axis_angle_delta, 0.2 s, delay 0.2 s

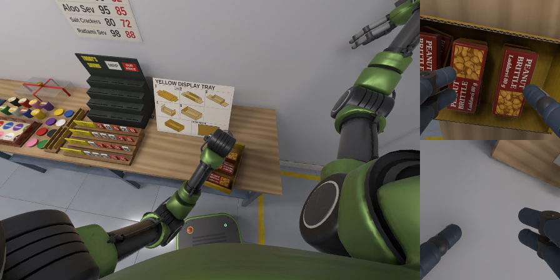R 644 -649 471, 37 25 -89, -29 95 14, 55, tips 0 -37 145, 12 36 146, -12 35 147. L 419 -108 113, 1 0 -100, 92 -39 1, 66, tips 0 42 146, 12 -41 147, -12 -41 147. Base. Camera 103 -12 769, 52 -6 -85, -12 -99 0

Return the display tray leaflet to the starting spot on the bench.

right position: 0.0 0.1 0.1; gripper: 5.6; thumb: 0.0 0.0 0.0; index: 0.0 0.0 0.0; middle: 0.0 0.0 0.0
left position: -5.7 8.7 0.2; rotation: -0.02 0.03 1.00 9.6; gripper: 11.1; thumb: 0.0 2.3 0.0; index: 0.0 -2.3 0.0; middle: 0.0 -2.3 0.0
base: 0.0 0.0 0.0
